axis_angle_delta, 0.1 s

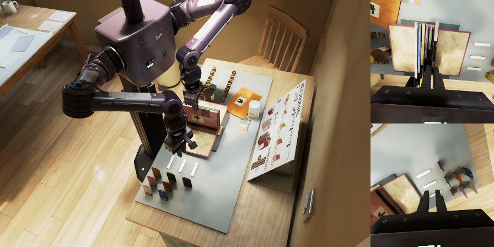R 448 -199 198, 0 0 -100, 0 -100 0, 14. L 327 19 194, 0 1 -100, 38 -93 -1, 5. Base. Camera 961 -565 1185, -48 39 -79, 72 69 -10

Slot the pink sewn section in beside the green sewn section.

right position: 0.0 0.0 0.0
left position: -0.1 0.1 -0.3; rotation: -0.59 0.32 -0.74 0.4; gripper: 0.0
base: 0.0 0.0 0.0
